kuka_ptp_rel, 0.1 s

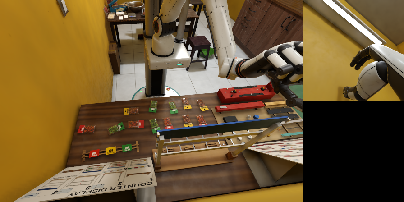R joints -19 27 108 48 -101 17, 805 188 527, 100 -2 0, 0 -1 100, 70, tips 21 21 177, 34 112 179, 9 112 178, -14 57 94, -30 55 85. Torso joints 573. Base. Camera 940 -200 743, -60 9 -79, 13 99 1

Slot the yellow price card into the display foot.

GRIP(78.3)
SET_thumb({thumb_x 0.0, thumb_y -11.1, thumb_z 1.0})
SET_index({index_x -2.6, index_y 11.8, index_z 0.5})
SET_middle({middle_x -0.6, middle_y -18.2, middle_z -15.6})
